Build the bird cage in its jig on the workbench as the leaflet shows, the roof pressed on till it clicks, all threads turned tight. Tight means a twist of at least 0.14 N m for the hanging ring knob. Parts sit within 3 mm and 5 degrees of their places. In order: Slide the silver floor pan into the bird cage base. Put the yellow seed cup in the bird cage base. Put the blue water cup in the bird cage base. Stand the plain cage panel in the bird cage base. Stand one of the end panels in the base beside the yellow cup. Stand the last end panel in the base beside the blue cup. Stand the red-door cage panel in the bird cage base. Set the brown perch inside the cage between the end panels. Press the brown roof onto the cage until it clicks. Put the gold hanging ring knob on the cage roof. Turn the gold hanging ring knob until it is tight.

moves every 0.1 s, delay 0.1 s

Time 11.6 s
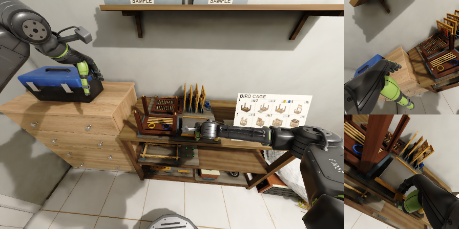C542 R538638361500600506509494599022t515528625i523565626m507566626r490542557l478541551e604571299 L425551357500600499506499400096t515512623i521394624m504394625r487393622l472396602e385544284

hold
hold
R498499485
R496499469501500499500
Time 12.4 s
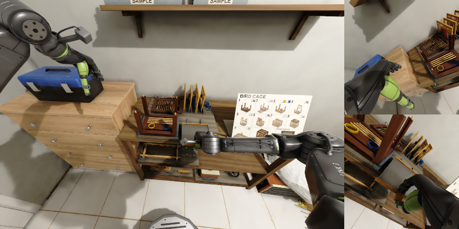C542 R536638342501600506508493599022t515528625i523565626m507566626r490542556l478542551e607573296 L425551357500600499506499400096t515512623i521394624m504394625r487393622l472396602e385544284

R493500448500500499500e497512498
R490500450e491514502
R479500459t503515496m499491496r500501499
R466501469500499499500
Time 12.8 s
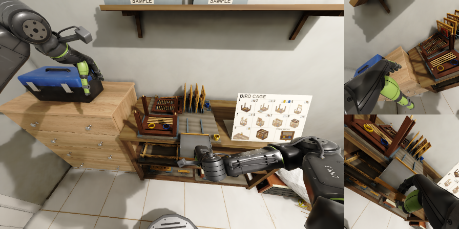C542 R531638320502600507509493599022t515528625i523565626m507566626r490542556l478542551e606577295 L425551357500600499506499400096t515512623i521394624m504394625r487393622l472396602e385544284

R456502484500498499500
R450502496500497500500e448516522
R449501503500497500500e448511519
R450501503e449511514
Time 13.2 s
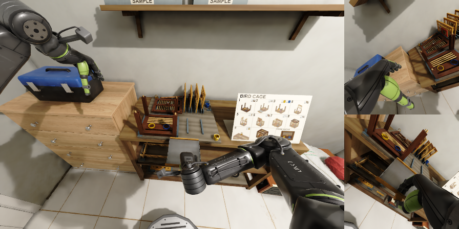C542 R509639315502600506505493600022t516528625i523565626m506565625r490543556l478542551e582588306 L425552357500600499506499400096t515512623i521394624m504394625r487393622l472396602e385544284

R450502502501498500500e449510510
R450501502501497500500e452507506
R451501503e453505503
R454502503501498501500t500515496m500493497e457502501
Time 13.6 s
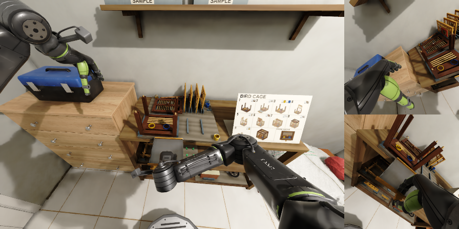C542 R487640317503600507502493600022t516528625i523565626m506565625r490543556l478542551e560591309 L425552357500600499506499400096t515512623i521394624m504394625r487393622l472396602e385544284

R466503505501498501500
R480503508
R492502505
hold
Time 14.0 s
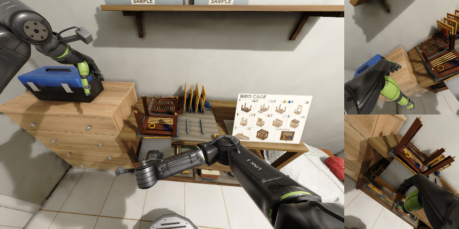C542 R477642320502600507501493600022t515528625i523565626m506565625r490543556l478542551e552592309 L425552357500600499506499400096t515512623i521394624m504394625r487393622l472396602e386544284

hold
hold
R501499500
hold
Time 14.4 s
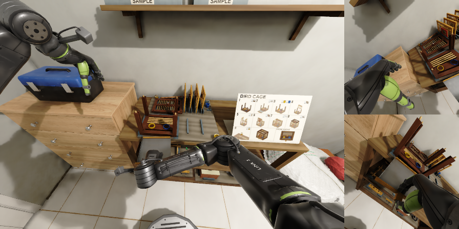C542 R476642320502600507500493600022t515528625i523565626m506565625r490543556l478542551e551592309 L425552357500600499506499400096t515512623i521394624m504394625r487393622l472396602e385544284

hold
hold
hold
R501499502500499501500
R501499506
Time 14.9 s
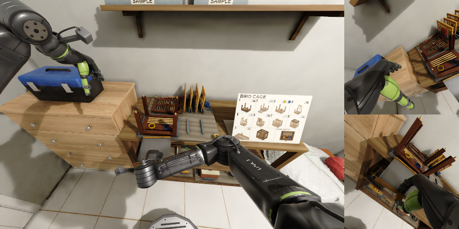C542 R476642320501600507500493600022t515528625i523565626m506565625r490543556l478542551e551592309 L425552357500600499506499400096t515512623i521394624m504394625r487393622l472396602e385544284

R501499508
R501499508
R502499507500500500500
R502498506
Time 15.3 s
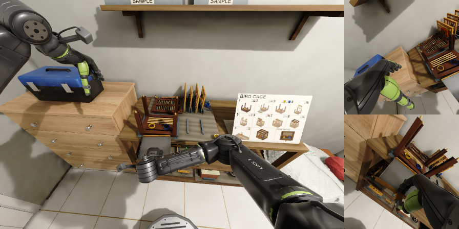C542 R476643324501600506500494600022t515528625i523565626m506565625r490543556l478542551e552591309 L425552357500600499506499400096t515512623i521394624m504394625r487393622l472396602e385544284

R503498505
R504498504
R505499502500501501500
R505499501
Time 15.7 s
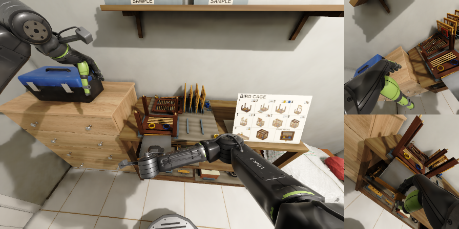C542 R478642326501600506500494600022t515528625i523565626m506565625r490543556l478542551e554591309 L425552357500600499506499400096t515512623i521394624m504394625r487393622l472396602e385544284

R503499502501502500500
R500498503501502500500
R498498503500502500500
R498499503500502500500
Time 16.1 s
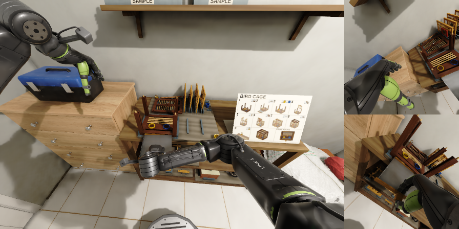C542 R478642327501600506502494600022t515528624i523565626m506566625r490543556l478542551e554591309 L425552357500600499506499400096t515512623i521394624m504394625r487393622l472396602e385544284

R498499502t503515496i499490497m499492497
R499499502501502500500
R500498501
hold
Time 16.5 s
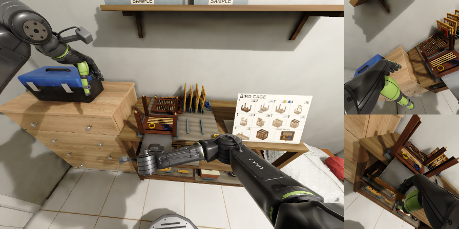C542 R477643329501600506505494600022t515528625i524565626m506566625r490543556l478542551e552591309 L425552357500600499506499400096t515512623i521394624m504394625r487393622l472396602e385544284

hold
R501499499
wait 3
R498499503501502500500
R496499509502504500500e491496502
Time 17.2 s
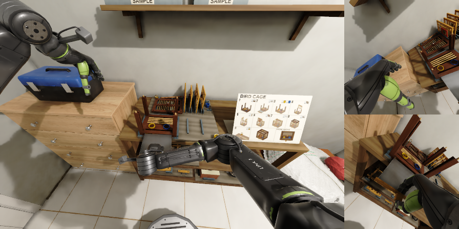C542 R477643329501600506505494600022t515528625i524565626m506566625r490543556l478542551e552591309 L425552357500600499506499400096t515512623i521394624m504394625r487393622l472396602e385544284

R496500516502504500500
R498499523
R501499530501501500500
R503499534
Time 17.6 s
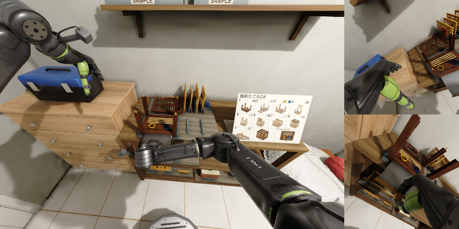C542 R475643339502600508510492599022t515528625i524565626m506566625r490543556l478542551e550589310 L425551357500600499506499400096t515512623i521394624m504394625r487393622l472396602e386544284

R504498535
R504498535e498491504
R503498530e497491504
R503498525
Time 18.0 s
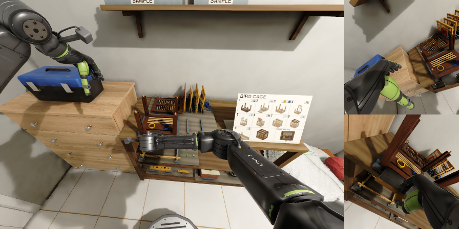C542 R476643353502600508510492599022t515528625i524565626m506566625r490543556l478542551e550587311 L425552357500600499506499400096t515512623i521394624m504394625r487393622l472396602e385544284

R502498514
hold
hold
hold
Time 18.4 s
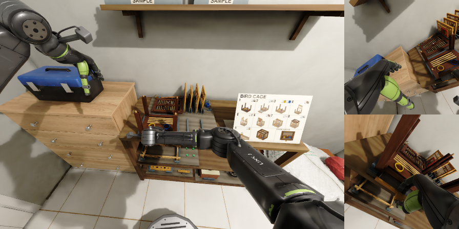C542 R477643358502600508510492599022t515528625i524565626m506565625r490543556l478542551e549585312 L425551357500600499506499400096t515512623i521394624m504394625r487393622l472396602e385544284

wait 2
Rt501507498i500495498m500496498
Rt501500500i500499500m500499500
Rt500498500i500502500m500502500
R501499499t500496500i499504500m500505500
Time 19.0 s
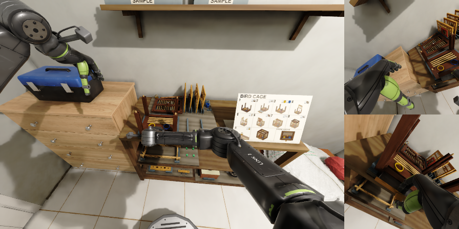C542 R477643358502600508510492599024t516527625i524565626m506566625r490543556l478542551e549585312 L425551357500600499506499400096t515512623i521394624m504394625r487393622l472396602e385544284

Rt500492500i499510500m500510500r500499502l500500502
Ri500508500m500507500r501497503l500499504
Rt500496500r500498506l500499503
Ri500500499r500499504l501498505
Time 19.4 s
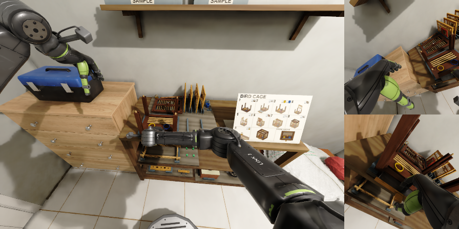C542 R477643358502600508510492599040t516519625i523575626m506575626r490541558l478541554e549585312 L425551357500600499506499400096t515512623i521394624m504394625r487393622l472396602e385544284

Rl501500503
Rm501500500r500500502l500500502
Rr500500502l500500502
Rr500500502
Rr500500502
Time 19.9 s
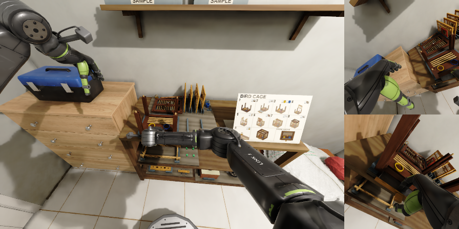C542 R477643358502600508510492599040t515519625i523574625m507575625r490540564l478540559e549585312 L425551357500600499506499400096t515512623i521394624m504394625r487393622l472396602e385544284

Rr500500502
Rr500500502
R501498499504500500500t500496500i500505501m500505500l501499501
R501496497512499499500
R501495496518499499500i500504500
